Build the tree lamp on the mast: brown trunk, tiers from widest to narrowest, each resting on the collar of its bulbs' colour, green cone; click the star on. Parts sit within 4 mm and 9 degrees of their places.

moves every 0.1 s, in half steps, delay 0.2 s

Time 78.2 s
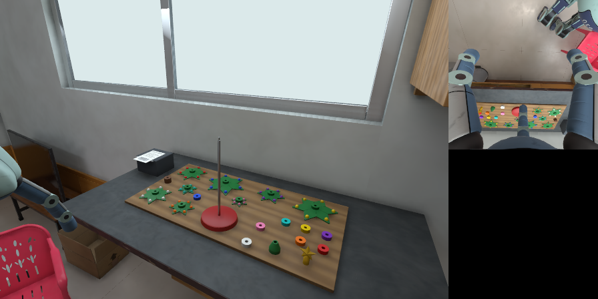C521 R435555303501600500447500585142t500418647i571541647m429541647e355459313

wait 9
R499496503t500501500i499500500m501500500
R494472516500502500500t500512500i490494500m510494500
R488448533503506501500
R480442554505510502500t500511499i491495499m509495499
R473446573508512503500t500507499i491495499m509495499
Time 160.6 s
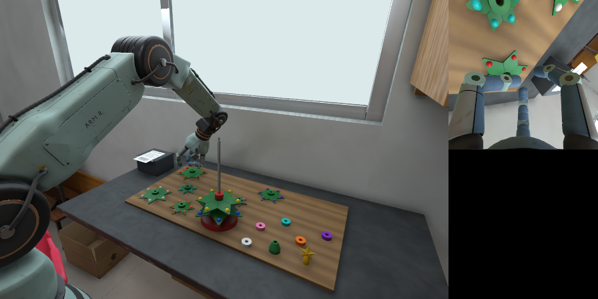C521 R464601475455586523424449541030t500488632i525514646m475514647e458510392

R514504518
R505502507502500499500
hold
hold
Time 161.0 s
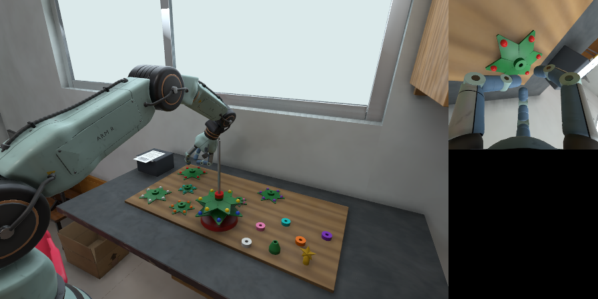C521 R469603481454586523424448539030t500488632i525514646m475514647e460518395

R498504494500500500500
R496508491
R497516493
R496524495
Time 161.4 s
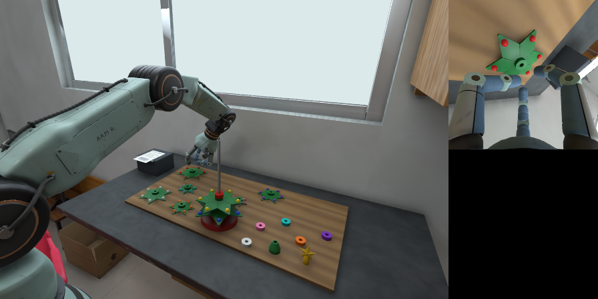C521 R468603481454586523423449538030t500488632i525514646m475514647e459517395

R498530496
R499532498
R500526500
R500518500
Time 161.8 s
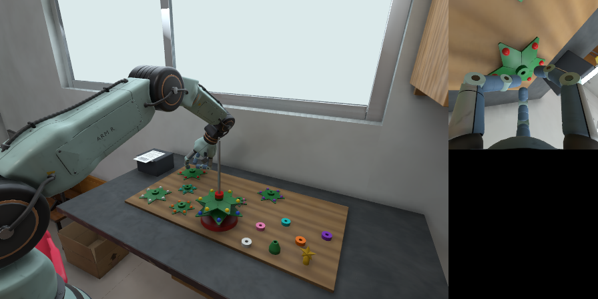C521 R468609480454586523423449539030t500488632i525514646m475514647e460519396

R500512500
hold
hold
hold
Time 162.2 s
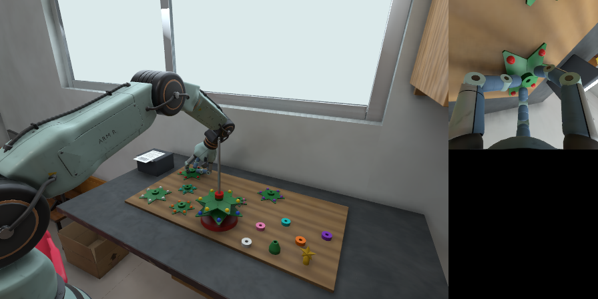C521 R468612480454586523423449539030t500488632i525514646m475514647e460521396

Ri497499501m503499501
hold
hold
Ri497498500m503498500
Ri496498500m504497500
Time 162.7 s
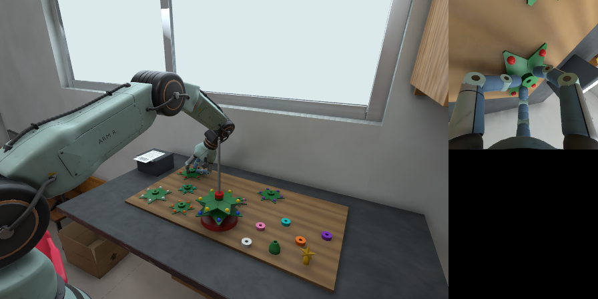C521 R468612480454586523423449539026t500488632i522513647m478513647e460521396

Ri496498500
Ri496498499m504497499
Ri496497499m505497499
Ri495496498m505497498
Rm505496498
Ri495496498m506496498
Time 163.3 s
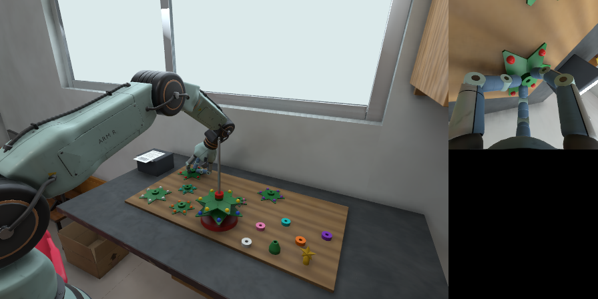C521 R468612480454586524423448538020t500488632i518510647m482510647e460520396

Ri494497498
Rm506497497
hold
R500504500
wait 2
R502500499
R502492499
R502478499
R501464497m504500499
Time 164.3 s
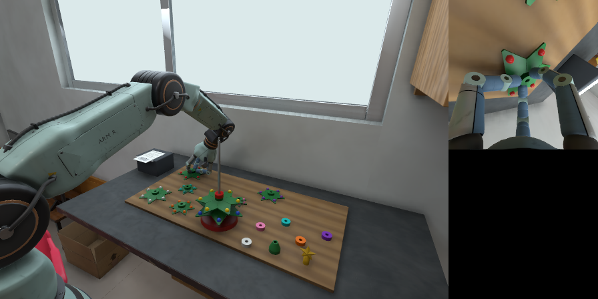C521 R468612480454586523423449539018t500488632i518509647m482509646e460521396

R502446490
R504428485500502500500
R510414474500506500500
R514408461500506500500
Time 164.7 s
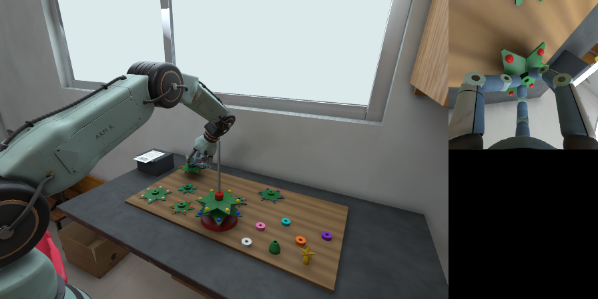C521 R468600478455586524424449539018t500488632i518508647m482508647e459512393

R518406451501508502500
R519410444499510503500
R521418438498512501500
R524422435498512501500
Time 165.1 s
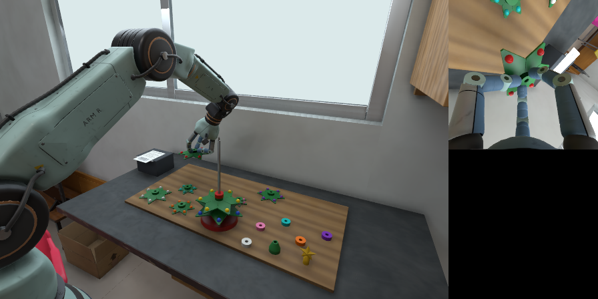C521 R472581468456585527427448544018t500488632i518508647m482508647e457495382

R525424428500514500500
R526430425500514500500
R527432423498516501500
R528434420498518501500
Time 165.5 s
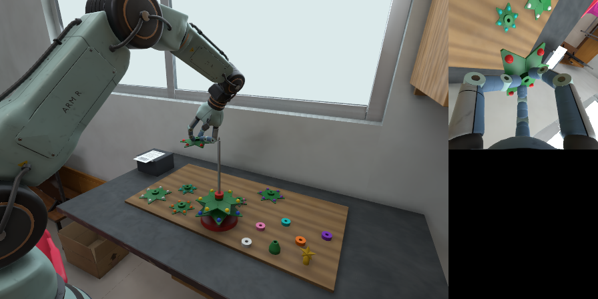C521 R477564453459585532432448551018t500488632i518508647m482508647e454481368

R530440417498518501500
R531442415501518502500
R534448413501520502500
R535456411498520501500
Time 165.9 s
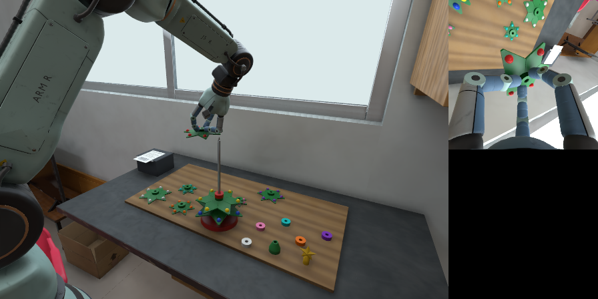C521 R484551435463585538440447560018t500488632i518508647m482508647e449470353

R536464408498522501500
R536474408500522500500
R534488413500520500500
R530500424498516501500
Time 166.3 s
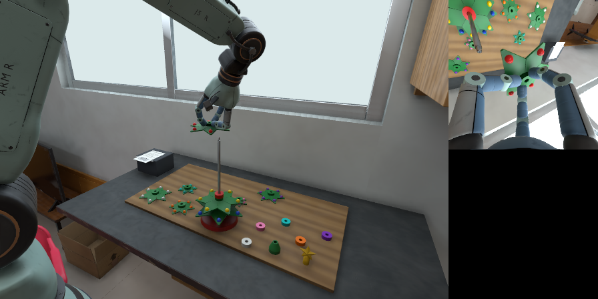C521 R492543416469584544451446569018t500488632i518508647m482508647e442464341

R524508444498512501500
R516510462497508499500
R509506481
hold
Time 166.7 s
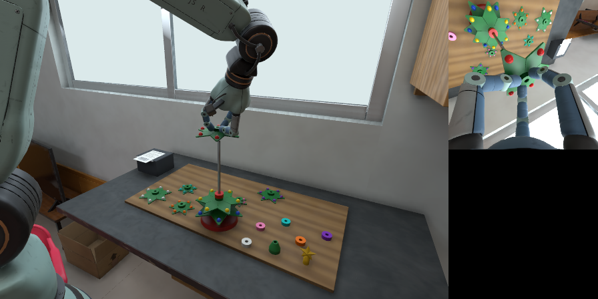C521 R497544402474585546458447573018t500488632i518508647m482508647e440463337

hold
hold
R499502503
R497506503
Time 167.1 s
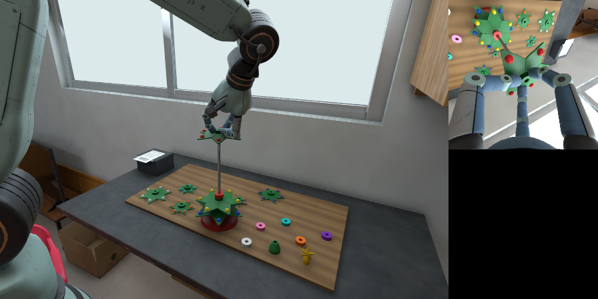C521 R498544402474585546458447574018t500488632i518508647m482508647e440463337

R497510503
R499510503
R500510500
R500510500
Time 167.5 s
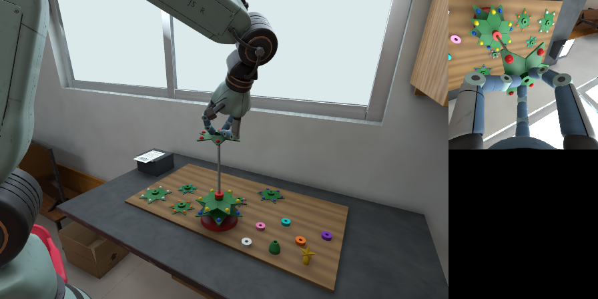C521 R497546402474585546458447574018t500488632i518508647m482508647e440463337

R500512500
R500512500
R500512500
R500510500
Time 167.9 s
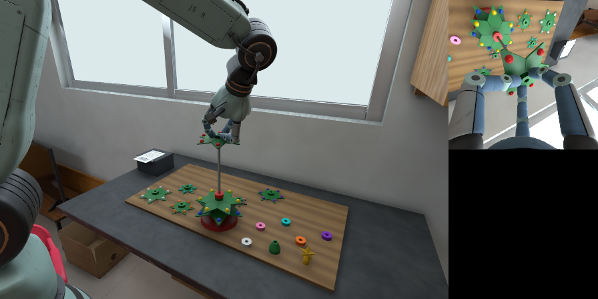C521 R497548402474585546458447574018t500488632i518508647m482508647e441463338

R500510500
hold
hold
hold
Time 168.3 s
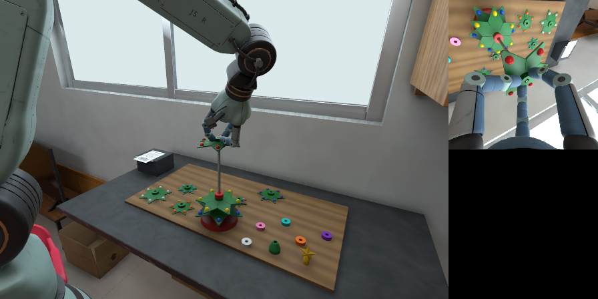C521 R497550402474585546458447574018t500488632i518508647m482508647e442463338

R500522500
R500548500
R500576500
R500596500
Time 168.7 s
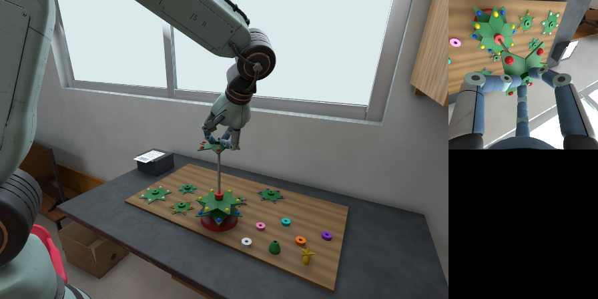C521 R497555402474585546458447574018t500488632i518508647m482508647e443464339

R498604501
R498604501
R500592500
R500578500
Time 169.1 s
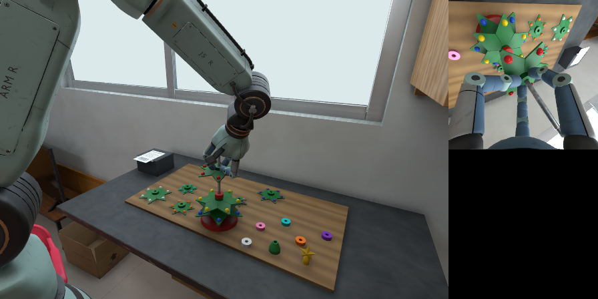C521 R497577402474585546458447574018t500488632i518508647m482508647e453469344

R498554501
R498532501
R499516498
hold
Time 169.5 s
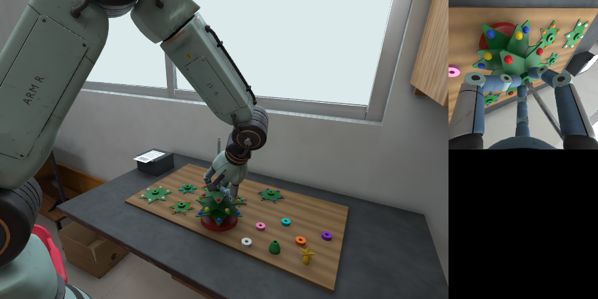C521 R497589402474585546458447574018t500488632i518508647m482508647e459473347

R500500500
hold
Ri503502499m497502499
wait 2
Ri503502500m497502500
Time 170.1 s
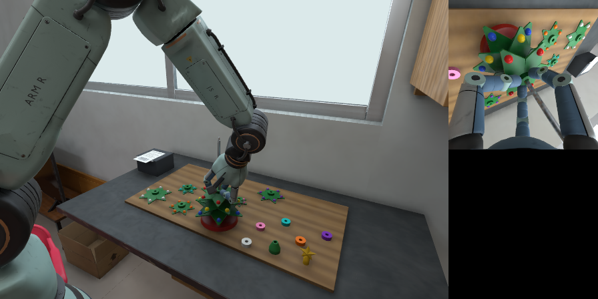C521 R497590402474585546458448574019t500488632i518509646m481509646e460473347

Ri504503501m496503501
Ri504503501m497504501
Ri503503501
Ri502502500
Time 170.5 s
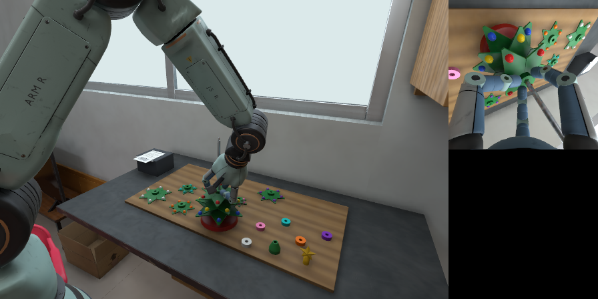C521 R497590402474585546458448574025t500488632i522511646m477511646e460473347

hold
hold
R505494491501502502500
R511488480501504502500
R520484465500510500500
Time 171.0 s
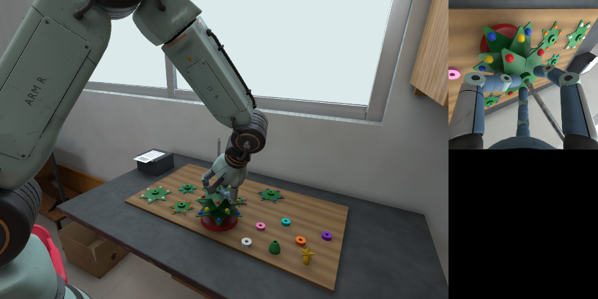C521 R497590402474585546458447574029t500488632i525514647m476514647e460473347

R526486454499518498500
R533500444499524498500
R536518437500528500500
R537538436498530501500
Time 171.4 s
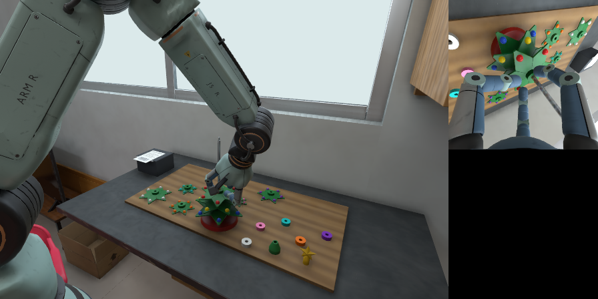C521 R502587394479585548466447578029t500488632i525514647m476514647e459471342

R536554438497530499500
R530558450497526499500
R524556459497522499500
R517544469499518498500
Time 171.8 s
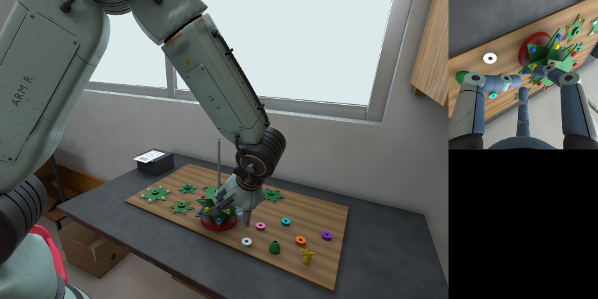C521 R510596381490585551483448584029t500488632i525514647m476514647e466474339

R513530479500512500500
R506516489498506501500
hold
hold
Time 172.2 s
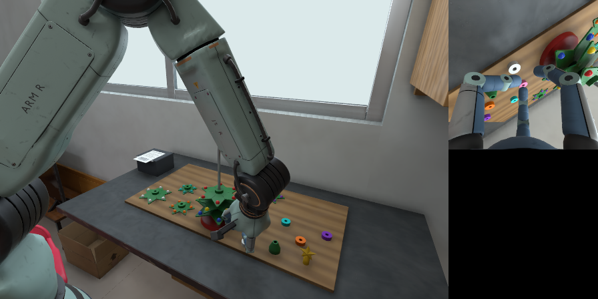C521 R514605374495585552493448585029t500488632i525514647m476514647e471478338

hold
R504512500
R510526498
R510536498
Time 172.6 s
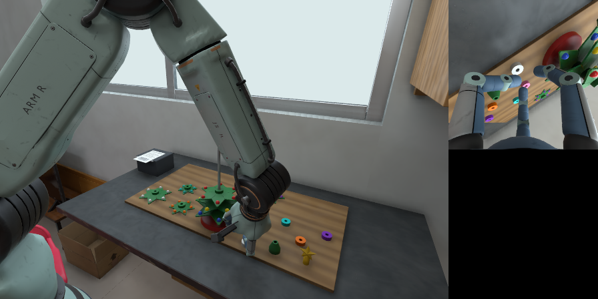C521 R514605374496586551493449586029t500488632i525514647m476514647e471478338

R506536498
R500530500
R500520500
R500510500
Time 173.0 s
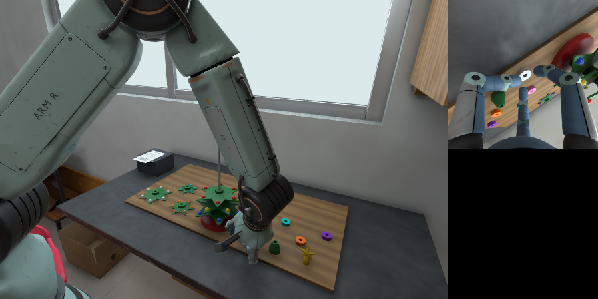C521 R515613374495586551494449586029t500488632i525514647m476514647e477483339

hold
hold
hold
Ri497499501m503498501
hold
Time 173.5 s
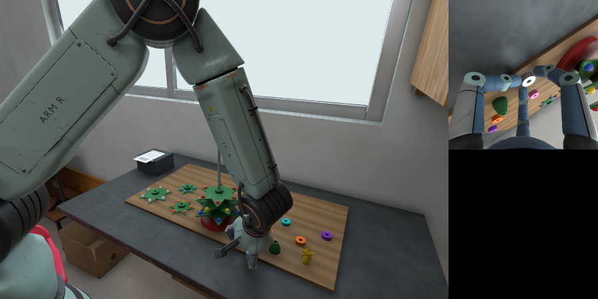C521 R515614374496586551493449586029t500488632i525514647m476514647e478484339

hold
Ri496498500m504498500
Ri495497499m505497499
Ri495497499
Ri495497499m505497499
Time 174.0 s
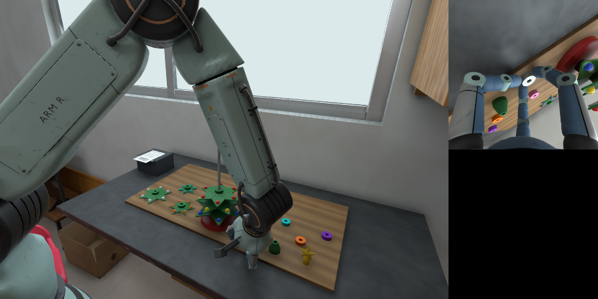C521 R515614374496586551493449586024t500488632i521512647m480512648e478484339

Ri495498499m506498498
Ri494498499m507499498
Ri493498498m508499497
Ri492498497m509500497
